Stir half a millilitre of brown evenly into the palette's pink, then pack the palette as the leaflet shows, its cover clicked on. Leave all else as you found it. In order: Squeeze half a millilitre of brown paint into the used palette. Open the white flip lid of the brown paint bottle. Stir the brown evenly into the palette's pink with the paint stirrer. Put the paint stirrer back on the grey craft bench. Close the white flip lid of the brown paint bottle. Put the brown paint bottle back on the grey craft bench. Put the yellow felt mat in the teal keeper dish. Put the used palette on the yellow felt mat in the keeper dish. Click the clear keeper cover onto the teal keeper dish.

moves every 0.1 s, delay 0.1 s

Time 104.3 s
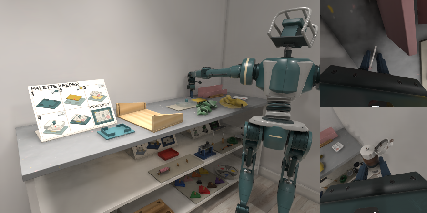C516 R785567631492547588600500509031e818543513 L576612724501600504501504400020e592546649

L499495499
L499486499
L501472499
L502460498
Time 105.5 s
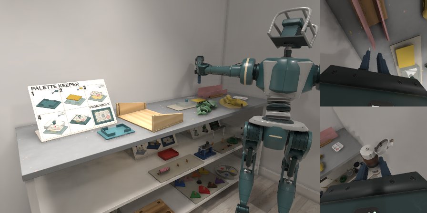C516 R785567631492547588600500509031e818543513 L595576719502600504502504400020e586537644

L559500491500496493500
L559499492500496493500
L560500492501496492500
L560500492501496492500e506500508
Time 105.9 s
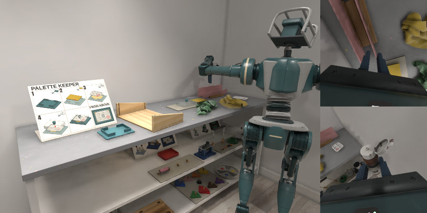C516 R785567631492547588600500509031e818543513 L620575715511599506508505400020e586538645

L559499492500497493500
L560499492500497493500
L560500492500497492500
L558499492500496492500
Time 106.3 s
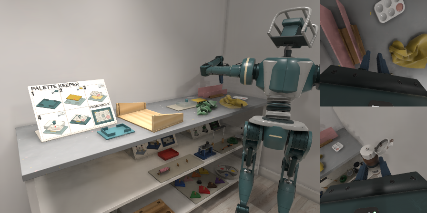C516 R785567632492547588600500509031e818543513 L646575712521598507514505401020e590539649

L558499492500496493500
L559499492500497493500
L558499492500497493500e522503516
L559498491500496493500
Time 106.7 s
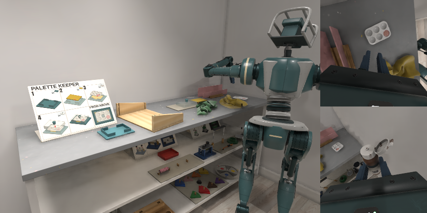C516 R785567632492547588600500509031e818543513 L671574708530595509520503402020e599542656

L557497492500496493500
L553498493500497494500
L542499494500498495500
L530499495500498496500
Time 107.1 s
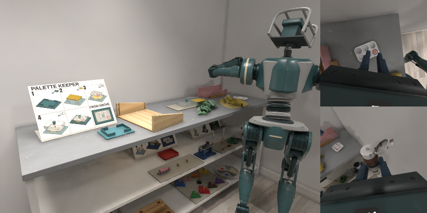C516 R785567632492547588600500509031e818543513 L695574705538592510525501403020e611544663

L517500497500499497500
L508500499
hold
hold
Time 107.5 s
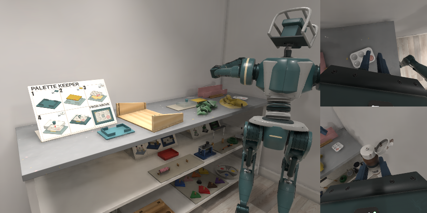C516 R785567632492547588600500509031e818543513 L702574704541591511526500404020e615545665

L500500500 B500500501
B498501506
B494503516
B488506528
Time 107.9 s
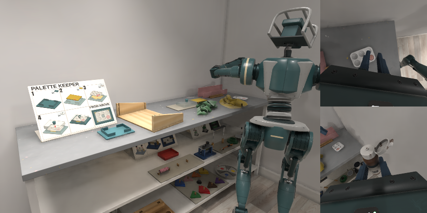C516 R784567632490547588599500511031e818543514 L700574704541591512527500404020e615545664

B484508539
B480510549
B477511558
B474512565
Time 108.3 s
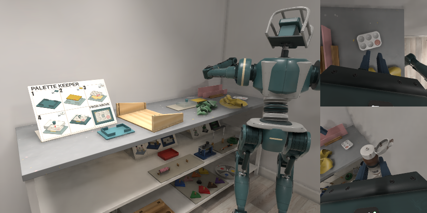C516 R767567639480547586597500523031e816543524 L674574699539591517539500408020e597545651

B471513572
B469514577
B468515579
B468515578
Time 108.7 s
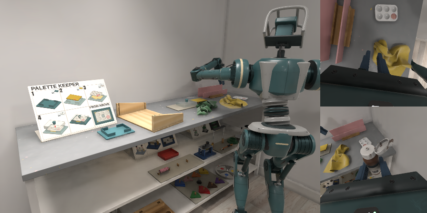C516 R735567646461547579590500544031e808543544 L631574684534591525559500419020e568545622

B469514577
B470513575
B471513571
B474512564
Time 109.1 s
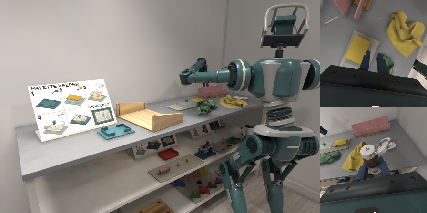C516 R701567645444547568577500563031e796543563 L592574659528591532575500434020e544545583

B477511557
B481509548
B485507537
B490505525
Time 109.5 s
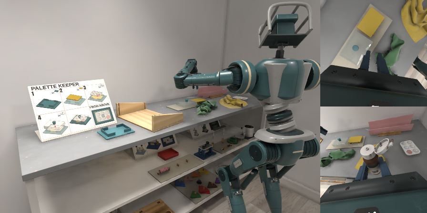C516 R678567639434547558566500575031e784543574 L568573635523590536585500447020e532545550

B495503515
B499502507
B502504509
B503509520
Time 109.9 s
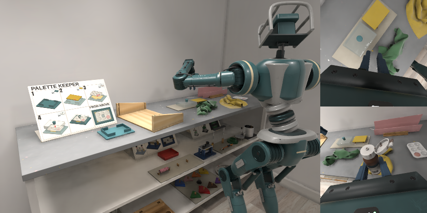C516 R673567638432547556563500578031e780543578 L562573629521591537587500451020e530545540

B504514533
B505519544
B507524553
B508527561
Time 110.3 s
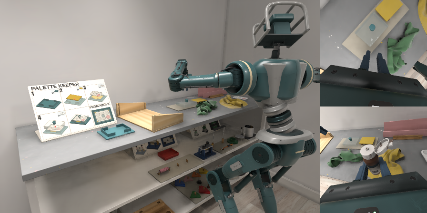C516 R653567639426547548554500584031e768543588 L544573618517591539592500461020e522545529

B508530568
B508532573
B509533576
B509534579
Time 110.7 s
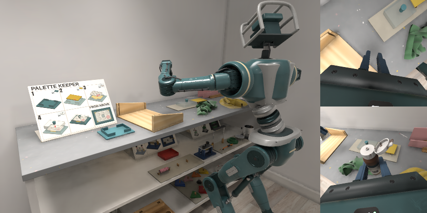C516 R613567634418547531536500593031e738543608 L511573591508591541598500481020e509545501

B509534577
B509534576
B509531572
B508529567
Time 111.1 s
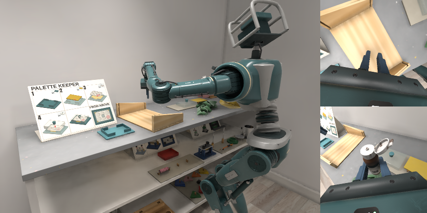C516 R571567619413547512513500599031e699543623 L482574554499591542600500504020e501545465

B507526559
B506522552
B505517541
B504513530
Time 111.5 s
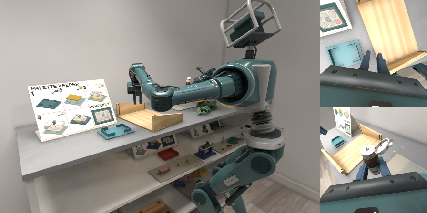C516 R544567602412548497496500600031e666543628 L466574522491591542598500521020e501545437

B503509519
B502504509
hold
hold
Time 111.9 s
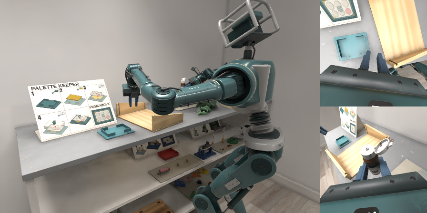C516 R536567596412547492491500600031e655543628 L463574513489591541597500526020e502545427

hold
hold
R494501496500500500504 L503496504500501500503
R487502492 L508491510501501500495
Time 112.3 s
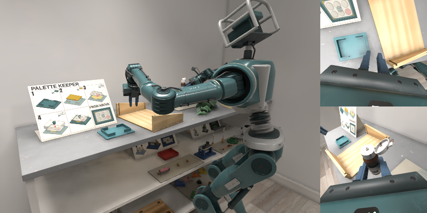C516 R536567596412547492491500600031e655543628 L463573514489591541597500525022e502545427

R477505486500499500500 L514484519501502500500
R467506479500498501500 L519477527502503500494
R459508473500497501500 L524471534502504500496
R454509470500496501500 L527469537502505501495
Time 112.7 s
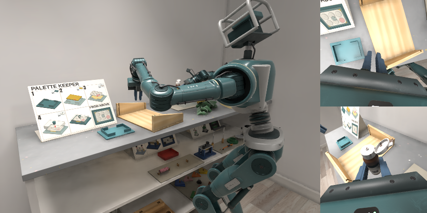C516 R525569589412547490489500599030e642551630 L470565523491590543598500522011e500544432

R452510468500495501500 L529467538503505501500
R453509468500495501500 L529467538503504500500
R453509468500495501500 L528468538503504500500e495482534
R454509469500495501500 L526470538503504500497
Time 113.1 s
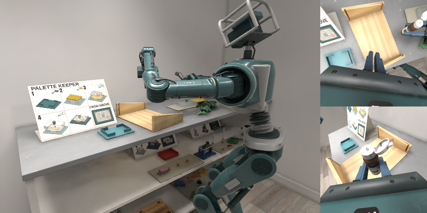C516 R504573575413546484482500598030e617561627 L482551539493588547599500515007e496539446

R459508472500495501500 L520478537502504500500
R466507477500496501500 L514486537501503500500
R478505486500497501500 L507494534
R488502492 L502500529
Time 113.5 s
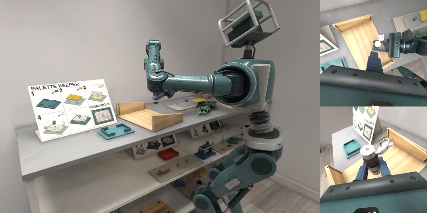C516 R488577564414546478476500597030e598564619 L490543555495587549599500510000e496532461

R495500497 L499503521501500501500
L498502512
L499501505
hold
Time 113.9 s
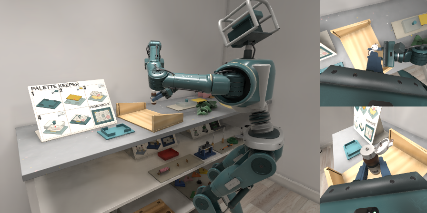C516 R486577563414545478475500597030e595564617 L490544563495587550599500510000e497531469

hold
hold
hold
hold
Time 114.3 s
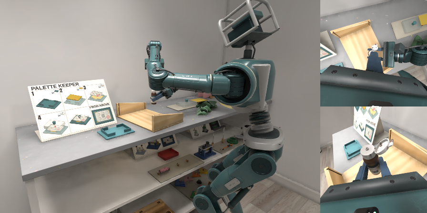C516 R486577563414545478475500597030e595564617 L490544563494587550599500510000e497531470

hold
hold
hold
R500500501 L499500501
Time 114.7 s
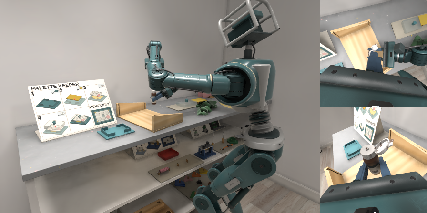C516 R486577563414545478475500597030e595564617 L490544563494587550599500510000e497532469

hold
hold
hold
L500502506
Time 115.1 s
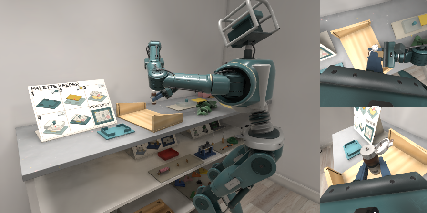C516 R486577563414545478475500597030e595564617 L489544563494587550599500510000e497532470

L499506514
L497511522
L496514528
L497515529
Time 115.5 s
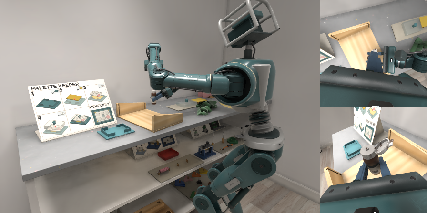C516 R486577563414545478475500597030e595564617 L488547570495587550599500510000e498532474

L498517526
L498519518
L499520508
L500515499e497507495
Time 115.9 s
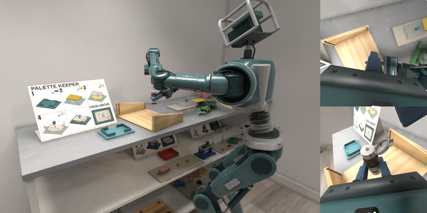C516 R486577563414545478475500597030e595564617 L488555580495587549599500510000e501534483

L500510491e495504489
L501503485
L501498481
L502498480
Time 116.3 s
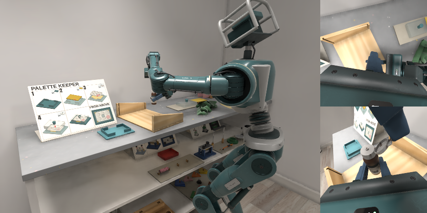C516 R486577563414545477474499597030e595565617 L488557576494586550599501511000e500537479

L503502480
L503507481
L502510485
L501508491
